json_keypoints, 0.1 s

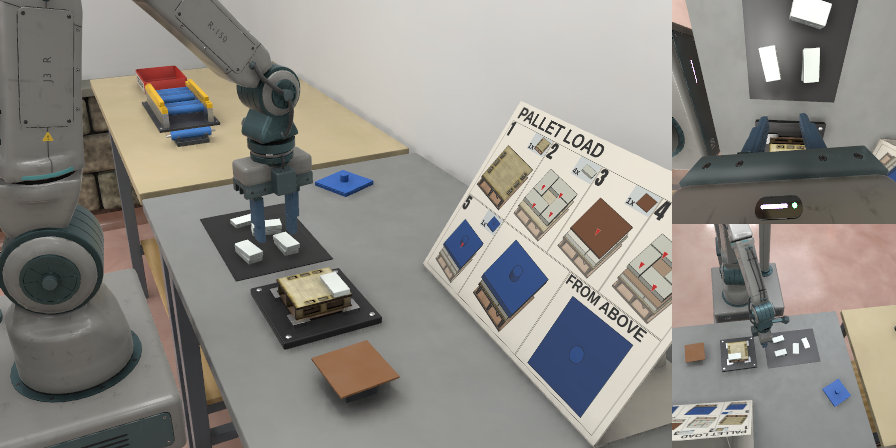R 375 80 84, 0 0 -100, 99 13 0, 44. Base. Camera 88 -769 552, 37 81 -46, 91 -42 0
{"arm": {"points": [374.5, 79.6, 204.0, 343.2, 76.0, 83.9, 406.5, 84.0, 84.1]}, "base": [0.0, 0.0, 0.000]}

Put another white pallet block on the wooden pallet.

{"arm": {"points": [357.5, 120.3, 190.6, 326.8, 115.6, 70.3, 389.7, 126.7, 70.8]}, "base": [0.1, 0.0, 0.000]}
